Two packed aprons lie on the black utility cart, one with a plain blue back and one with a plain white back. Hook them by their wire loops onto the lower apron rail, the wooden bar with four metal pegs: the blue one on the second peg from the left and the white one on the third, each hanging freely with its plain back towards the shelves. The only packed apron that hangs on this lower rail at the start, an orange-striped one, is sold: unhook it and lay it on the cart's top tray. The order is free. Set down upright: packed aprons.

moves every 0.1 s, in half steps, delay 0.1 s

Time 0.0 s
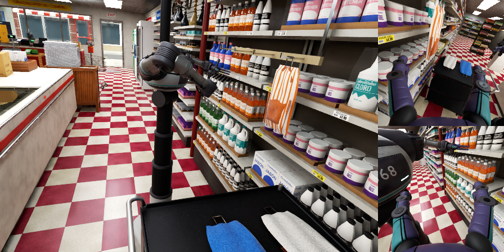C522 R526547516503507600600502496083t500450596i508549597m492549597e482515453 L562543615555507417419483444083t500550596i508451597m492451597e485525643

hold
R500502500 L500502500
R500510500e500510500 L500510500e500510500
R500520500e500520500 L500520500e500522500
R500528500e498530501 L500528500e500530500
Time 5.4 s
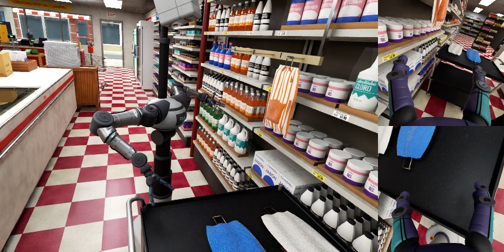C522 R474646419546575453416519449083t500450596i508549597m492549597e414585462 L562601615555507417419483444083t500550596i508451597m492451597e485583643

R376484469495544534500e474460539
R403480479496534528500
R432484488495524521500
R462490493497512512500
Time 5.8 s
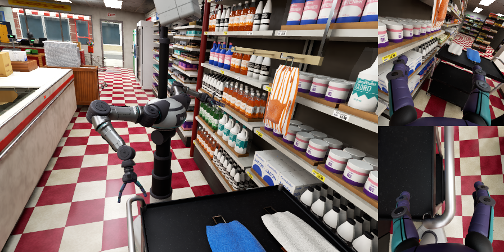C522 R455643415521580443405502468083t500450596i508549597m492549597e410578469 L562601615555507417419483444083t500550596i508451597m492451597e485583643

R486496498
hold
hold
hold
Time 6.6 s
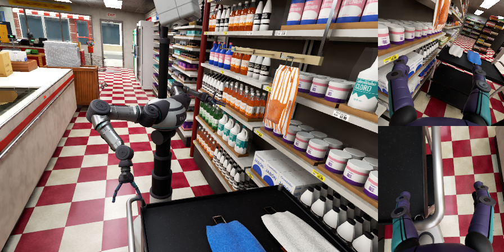C522 R455646413518580443405500470083t500452596i508547597m492547597e411580467 L565596614559503419421482442083t500548596i508453597m492453597e486583644

R516538474500500500500t500510500i500490500m500490500 L557426483480476493500t500490500i500510500m500510500
R517538475t500510500i500489500m500489500 L561418478477474492500t500490501i500503501m500503501
R515536477t500509500i500489500m500489500 L557416473477476492500t500481502i500514502m500514502
R513532478t500507500i500489500m500489500 L554416468478476494500t500503500i500501500m500501500
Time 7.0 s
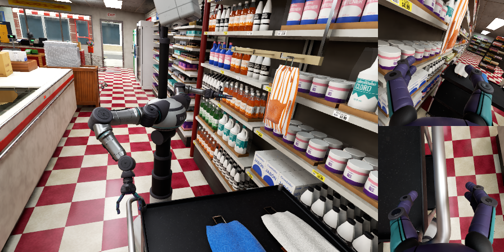C522 R458654408518580443405500470059t500464596i508535597m492535597e416586460 L578579609572487432431476432063t500535597i508461598m492461598e492585645

R510524483t500505500i500489500m500489500 L550416463478476494500t500504499i500501499m500501499
R506512491t500505500i500489500m500489500 L545416457480478493500t500506498i500499498m500499498
Rt500506500i500489500m500489500 L541416450480478493500t500499499i500499499m500499499
R500500500t500508500i500495500m500495500 L532416442480478493500t500480499i500515500m500515500
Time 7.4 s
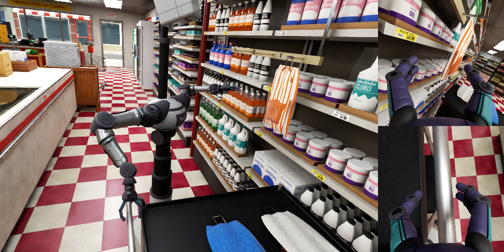C522 R460657405518580442405500470038t500471597i508521597m492521597e419588458 L589558598582472450443467425061t500537596i508464597m492464597e505587645

Rt500508500i500495500m500495500 L522418435480476493500t500499500i500501500m500501500
Rt500509500 L512422429480476493500
R497500500t500505500 L503424426478476494500i500494499m500494499
R484500495t500502499i500498499m500498499 L489430424475474493500t500504499
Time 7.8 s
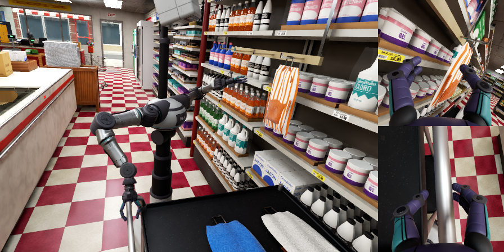C522 R459657405518580443405500470027t500479597i508519597m492518597e419588458 L591541583587461470454457422058t500536597i508466597m492466597e528589638

R467500489t500502499m500500499 L474438420477474492500
R452500485 L460450425477474492500i500499500m500499500
R443500483t500505500m500501500 L452462434475472493500
R430500479t500511499 L442474448474472492500
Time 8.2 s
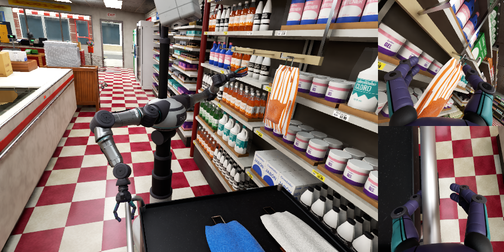C522 R451657403518580443405500470035t500471597i508517596m492518596e417586459 L584532569588454492465447423060t500536596i508465597m492465597e549582619

R423500477t500514499 L434484461474472492500
R422500475t500515498 L433494477474472492500
R428500476t500514497 L433500482479476491500e519476424
R445498483 L443498487485484489500e532536395
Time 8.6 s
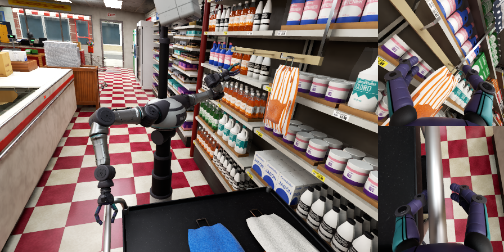C522 R433657397518580442405500470021t500486595i508518597m492518596e419582458 L567529563583447519475435428060t500536596i508465597m492465597e555575601

R462498488t500505499 L468506504485484496500e531572390
R471500491t500496501i500496500 L485514516485484503500e515552429
R475498493t500494502i500491500m500496500 L479510513489486498500e503526450
R467498489i500489499m500495499 L474508509489486495500e499520451
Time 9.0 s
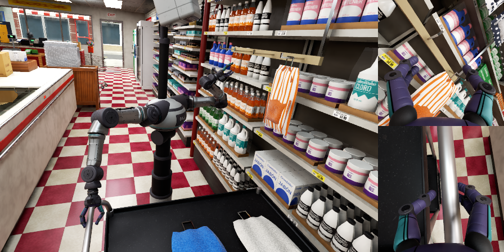C522 R427657395518580442405500470025t500485595i508523597m492520597e423581456 L562531565580449531481429432060t500536596i508465597m492465597e559586583

R454502484t500496501i500491499 L472508506488486497500e497516452
R447502485t500498500i500498499m500499500 L478506504490490497500e497512465
R447498485i500501500 L488502504e499508486
R456500487t500510498 L496500501500498500500
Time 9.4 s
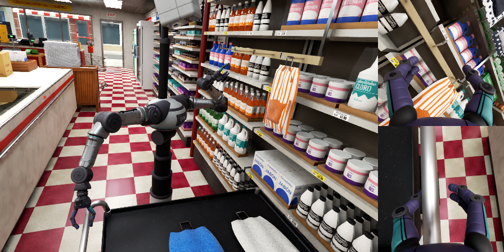C522 R416657392518580443405500470030t500475597i508516597m492517597e425584453 L558533566577450540484425436060t500536596i508465597m492465597e559589576

R469500491t500511498i500502500
R481498494t500509498
Rt500502500
Rt500495501i500501500m500504500
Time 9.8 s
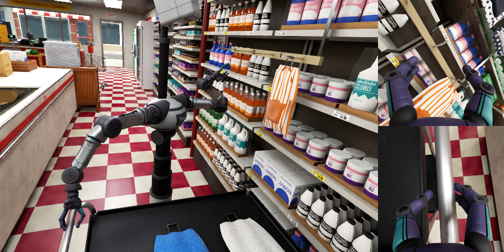C522 R412657391518580442405500470026t500485595i508525597m492520597e426587453 L558533566577450540485425436060t500536596i508465597m492465597e559589576

R506500501t500493501m500503499
Rt500494501i500497499 L501500502
Ri500496499
Rm500500499
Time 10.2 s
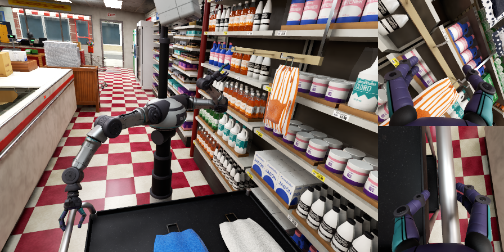C522 R413657391518580442405500470033t500478596i508523597m492523597e426587453 L558533566577450540485425436060t500536596i508465597m492465597e559589576

Rt500499500i500498500m500499500
Ri500500501
Ri500500501
Ri500501500
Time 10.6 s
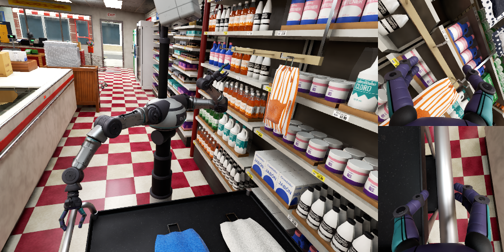C522 R413657391518580442405500470034t500477596i508522597m492522596e426587453 L558533566577450540485425436060t500536596i508465597m492465597e559589576

Ri500500499
hold
hold
hold
R494478509
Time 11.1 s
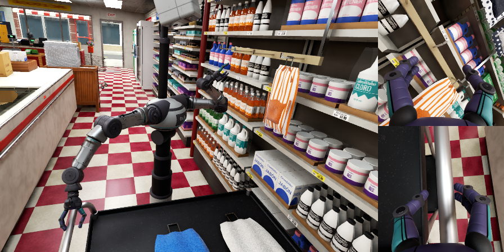C522 R413657391518580443405500470034t500477596i508522596m492522597e426587453 L558533566577450540485425436060t500536596i508465597m492465597e559589576

R493456518
R498442524
R507440527t500502499i500499500m500499500
R536454528500498500500t500504499i500498500m500498500
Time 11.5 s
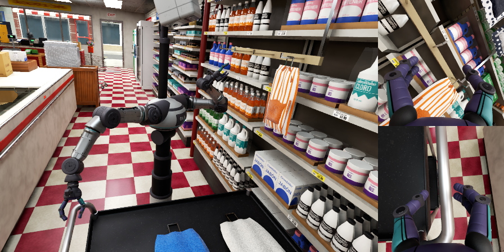C522 R413646395518580442405500470033t500477596i508522596m492522597e424575457 L558533566577450540485425436060t500536596i508465597m492465597e559589576

R567472528499496498500t500514496i500490498m500490498
R589486527499496498500t500501500i500498500m500498500
R598496525499496498500t500508498i500493499m500493499
R602502524499496498500t500495502i500503501m500503501
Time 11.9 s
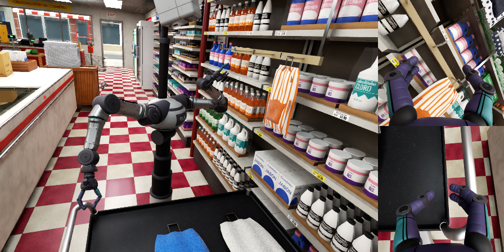C522 R433643402520579442406500467019t500485594i508516596m492516596e421567463 L558533566577450540485425436060t500536596i508465597m492465597e559589576

R602502524499496498500
R602502524497494500500
R602502524497494500500
R599502524497496500500
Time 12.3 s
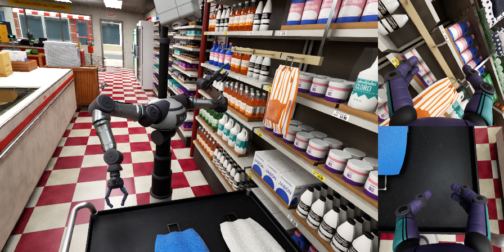C522 R456643407523578442407500464027t500481596i508519596m492519597e416574464 L558533566577450540485425436060t500536596i508465597m492465597e559589576

R601502526496496498500t500499500
R601504526498496497500
R601504526499496498500
R599504527497494500500
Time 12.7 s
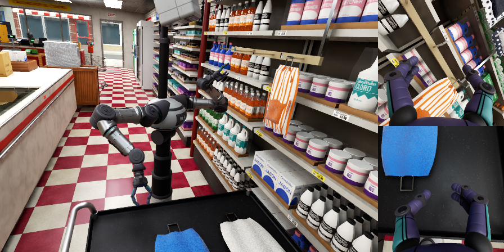C522 R475644412525577441408500461028t500480596i508519596m492519597e421583457 L558533566577450540485425436060t500536596i508465597m492465597e559589576

R600506528497494500500
R600506528497496500500
R600506528499496498500
R600506528498494497500
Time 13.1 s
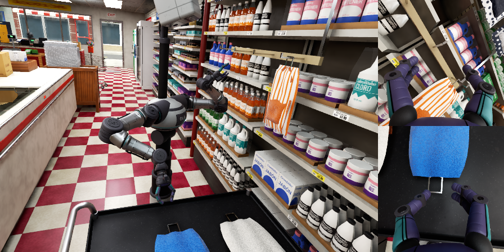C522 R500645418529575441410500457028t500480596i508519596m492519597e433593449 L558533566577450540485425436060t500536596i508465597m492465597e559589576

R598508530496494498500
R598506530497496500500
R598508530497496500500e587550493
R598512532496494498500
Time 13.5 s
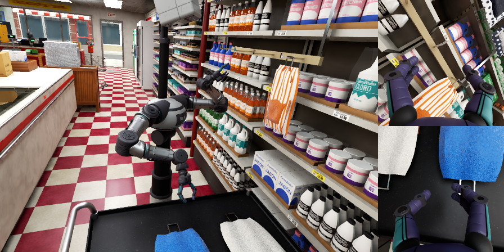C522 R519647424531574440411500454028t500480596i508519596m492519597e451604445 L558533566577450540485425436060t500536596i508465597m492465597e559589576

R595518535
R593526536499496498500
R587536538497496500500
R577540538497496500500
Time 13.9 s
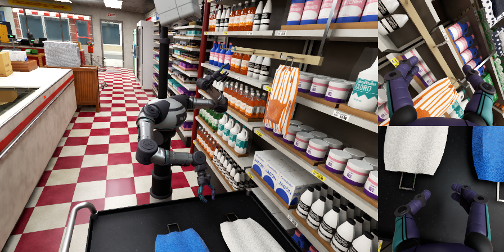C522 R541654433533572440413500451028t500480596i508519596m492519597e471612449 L558533566577450540485425436060t500536596i508465597m492465597e559589576

R568538535
R549528526499498498500
R530518518
R513508508
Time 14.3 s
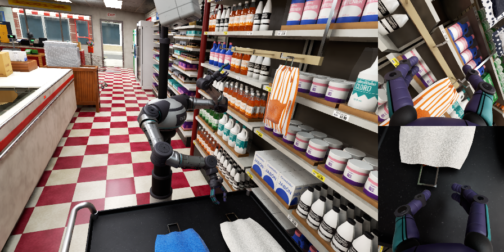C522 R551659438535572439413500450028t500480596i508519596m492519597e482616455 L558533566577450540485425436060t500536596i508465597m492465597e559589576

hold
hold
R508512487
R518526470
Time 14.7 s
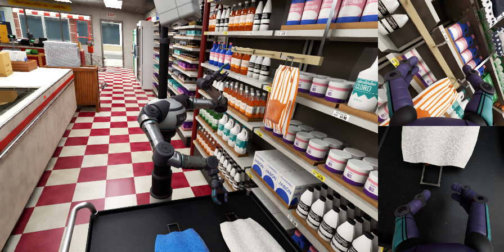C522 R552661436535572440413500450028t500480596i508519596m492519597e484616456 L558533566577450540485425436060t500536596i508465597m492465597e559589576

R523534461
R525534459
R519528469
R513524481
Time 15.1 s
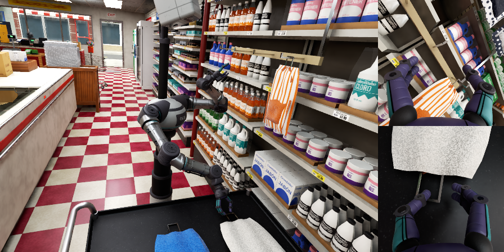C522 R557668429535572440413500450028t500480596i508519596m492519597e490618461 L558533566577450540485425436060t500536596i508465597m492465597e559589576

R509522489
R504522492
R502520493
R502518496
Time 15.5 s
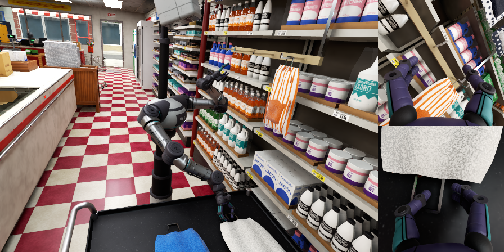C522 R558673426535572440413500450028t500480596i508519596m492519597e494620465 L558533566577450540485425436060t500536596i508465597m492465597e559589576

R502510499
hold
hold
hold
R500502500t500502500i500499500
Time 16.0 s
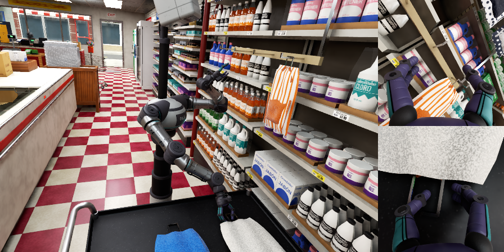C522 R558673426534572439413499450028t500480596i508519596m492519596e495620466 L558533566577450540485425436060t500536596i508465597m492465597e559589576

R500498500t500505500i500496500m500497501
R500496500
Rt500505500i500496500m500496501
Rt500505500i500496500m500496500
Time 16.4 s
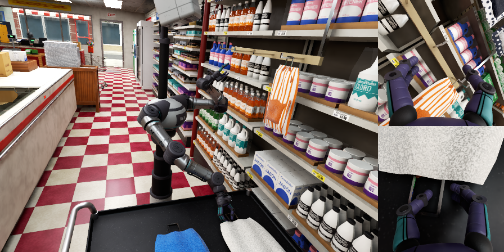C522 R558673426535572440413500450020t500485596i508516596m492517597e494620465 L558533566577450540485425436060t500536596i508465597m492465597e559589576

Rt500505500i500496500m500495500
Rt500505500i500496500m500495500
Rt500505500i500496500m500495500
Rt500505500i500496500m500495500
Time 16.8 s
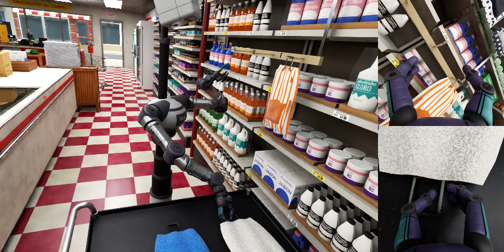C522 R558673426535572440413500450011t500490596i508512596m492512597e494619465 L558533566577450540485425436060t500536596i508465597m492465597e559589576

Rt500505500i500496500m500495500
Rt500505500i500496500m500495500
Rt500505500i500496500m500495500
Rt500500499i500501500m500495500
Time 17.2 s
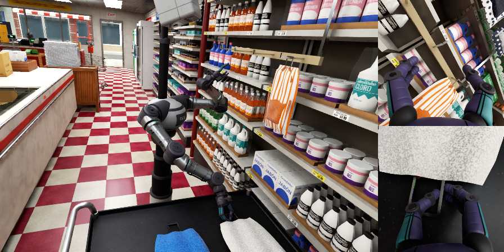C522 R558673426535572440413500450002t500494597i508509597m492507597e494619465 L558533566577450540485425436060t500536596i508465597m492465597e559589576

Rt500502499i500499500m500498500
Rt500517490i500486494m500489494
Rt500528476i500475485m500479485
R498500501t500532464i500469476m500474477
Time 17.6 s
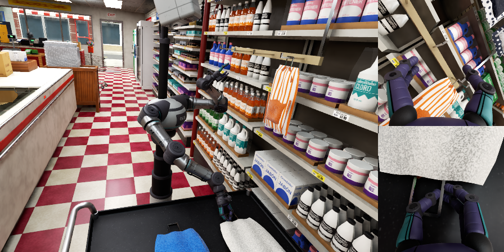C522 R558673426535572440413500450000t500498595i508509597m492500595e494619465 L558533566577450540485425436060t500536596i508465597m492465597e559589576

Rt500530466i500468475m500478481
Rt500517481i500480485m500487490
R500498500500500500500t500505498i500491495m500496499
Rt500502504i500494499m500496500
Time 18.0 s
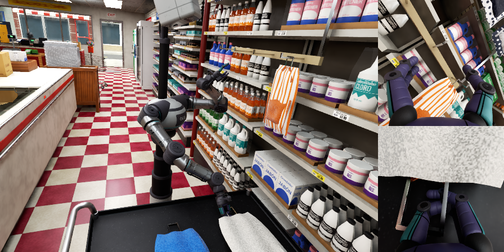C522 R558673426535572440413500450000t500520576i508489584m492485584e494620465 L558533566577450540485425436060t500536596i508465597m492465597e559589576

Rt500503504i500491496m500492496
hold
Rt500501502i500493496m500494496
R500498500t500499503i500497499m500498500
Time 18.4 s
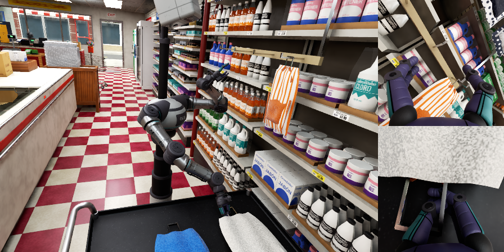C522 R558673426535572440413500450000t500520582i508489589m492486588e494620465 L558533566577450540485425436060t500536596i508465597m492465597e559589576

Rt500496504i500499501m500501502
Rt500497503m500500501
Ri500497498m500498498
Rt500497503i500496497m500496498
hold
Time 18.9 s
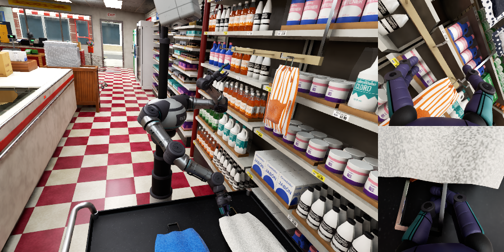C522 R558673426535572440413500450000t500519584i508492591m492489590e494619465 L558533566577450540485425436060t500536596i508465597m492465597e559589576

R500486503
R499464508t500497504e482494479
R496448518
R488440528500502500500
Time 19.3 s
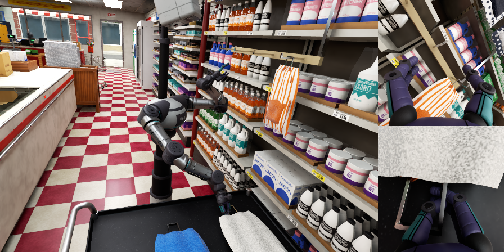C522 R558666428534572440413500450000t500519584i508492592m492489591e491618461 L558533566577450540485425436060t500536596i508465597m492465597e559589576

R479448550t500500501i500493495m500494495
R470468577500504500500t500503497i500490492m500491492
R463484594500506500500t500505495i500488490m500489490
R460490601498506501500t500506493i500486488m500488489
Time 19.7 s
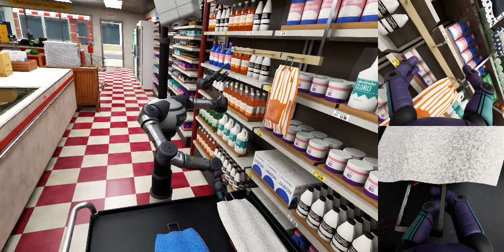C522 R553659440533572439412501453000t500520583i508491591m492488590e485617457 L558533566577450540485425436060t500536596i508465597m492465597e559589576

R460492601498506501500t500508491i500485487m500487488e497520510
R460492601500506500500t500508490i500486487e505524516
R460492601500506500500i500487488m500491492e512524523
R462494600498506501500i500488489m500493493
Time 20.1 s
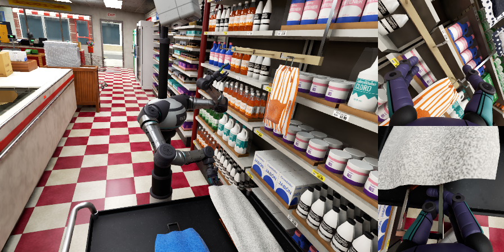C522 R544657462530572438410500457000t500521581i508488588m492482585e485621460 L558533566577450540485425436060t500536596i508465597m492465597e559589576

R464494596498506501500t500506494
R466494589500506500500e534508532
R472506573i500489490e545478521
R481522549500502500500t500507492e538474514
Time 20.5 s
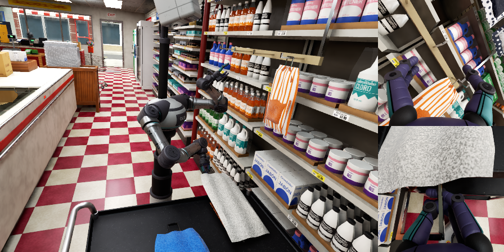C522 R536657484528572436408501461000t500521582i508487588m492482585e492622466 L558533566577450540485425436060t500536596i508465597m492465597e559589576

R489532525498502501500e522490513
R494534512t500507491e511500512
R496526505e505504506
R498512504t500507492
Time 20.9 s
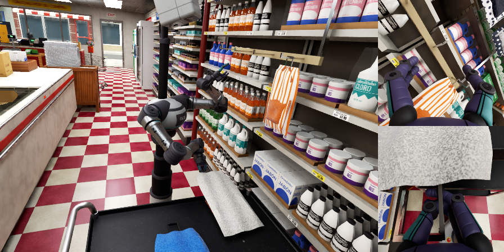C522 R534663487527572436408500462000t500522581i508487588m492482585e496621468 L558533566577450540485425436060t500536596i508465597m492465597e559589576

Rt500506493
hold
R500498500
R500498500500500500500t500505494i500492493m500495496
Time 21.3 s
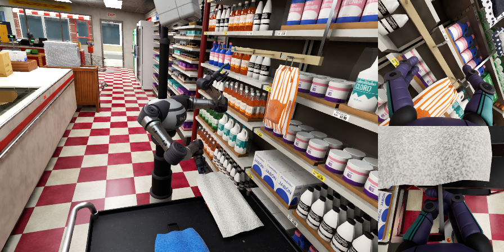C522 R534664488527572436408500462000t500521582i508486587m492482585e496621468 L558533566577450540485425436060t500536596i508465597m492465597e559589576

Rt500493505i500505502m500509505
Rt500476513i500523509m500527511
R500500500t500462515i500530509m500534511
Rt500462514i500526507m500531509
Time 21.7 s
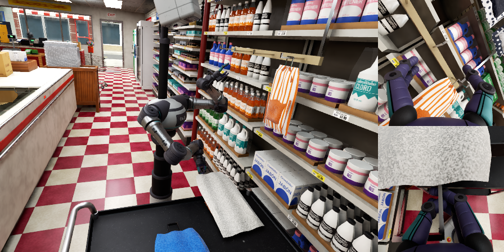C522 R535664488527572436408500462000t500506590i508502594m492500593e496621468 L558533566577450540485425436060t500536596i508465597m492465597e559589576

Rt500461509
Rt500479503i500512501
Rt500491501i500503500m500503500
Rt500498502i500487495m500486495
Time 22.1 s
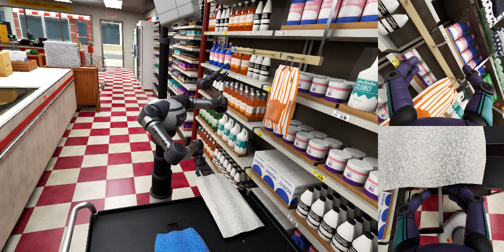C522 R535664488527572436408500462026t500479596i508516596m492516597e496621468 L558533566577450540485425436060t500536596i508465597m492465597e559589576

Rt500520493i500475487m500475487
Rt500528485i500475487m500476487
Rt500501499i500513504m500512504
Rt500489504i500524509
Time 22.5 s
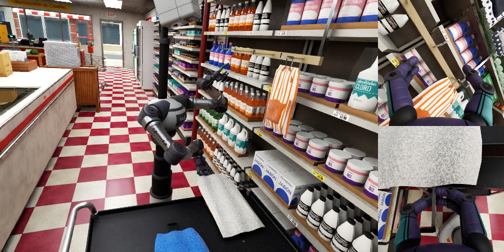C522 R535664487527572436408500462000t500491593i508504592m492501591e496621468 L558533566577450540485425436060t500536596i508465597m492465597e559589576

Rt500486505i500527508
Rt500493502i500518503
Rt500498500i500504500
R498492501t500501499i500497499
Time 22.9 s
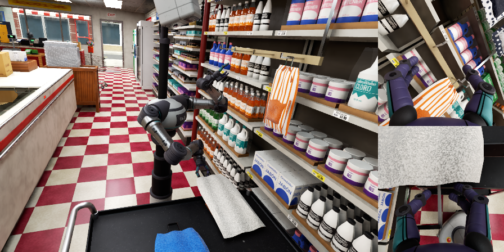C522 R535664488527572436408500462028t500481596i508524598m492516597e496621468 L558533566577450540485425436060t500536596i508465597m492465597e559589576

R498476504t500501500i500494499m500501500e509480496
R496464508t500501500i500494499e518468497
R495456516e524460499
R490456527i500498500e533450508
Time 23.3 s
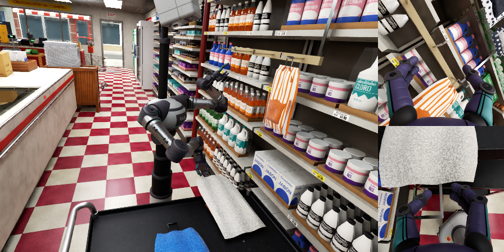C522 R534657490527572436408500462024t500482596i508518596m492517597e499616468 L558533566577450540485425436060t500536596i508465597m492465597e559589576

R484462536e540440518
R483470535e537446523
R487480527e524466519
R492488516e513484515 L500498500
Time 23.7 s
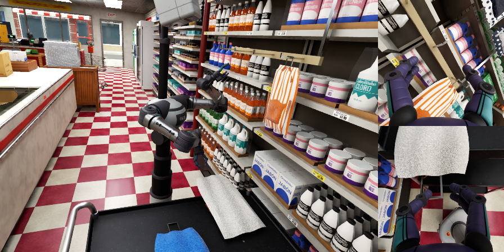C522 R531651497527572436408500461024t500482596i508517597m492517597e506605472 L558533566577450540485425436060t500536596i508465597m492465597e559589576

Re506492508
hold
hold
hold
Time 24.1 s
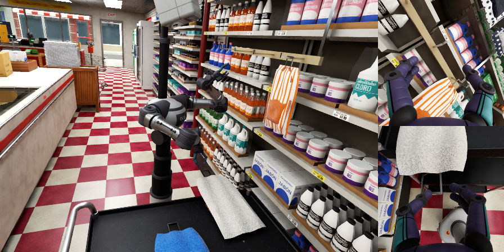C522 R530650497527572436408500462024t500482596i508517597m492517597e507604473 L558533566577450540485425436060t500536596i508465597m492465597e559589576

R495494476501502502500t500497500i500503500m500503500e492478479 L513510483500510503500
R492486449504504502500t500493500i500507500m500507500e480456460 L527520466499520508500
R486480423506504501500t500492500i500508500m500508500e458448436 L536528451498526511500
R481476407507504502500e437458427 L541534445498530514500
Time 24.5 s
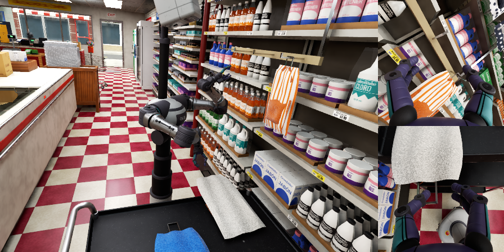C522 R529648487525574437407500464034t500477596i508522597m492522597e502597465 L563536559584454531481424438060t500536596i508465597m492465597e558593573

R481474400507506502500t500497500 L543538441499532516500
R480476398507506502500 L543538441499532516500
R473476398507504502500 L543540441499534516500
R467478400507504502500 L542542442496534515500
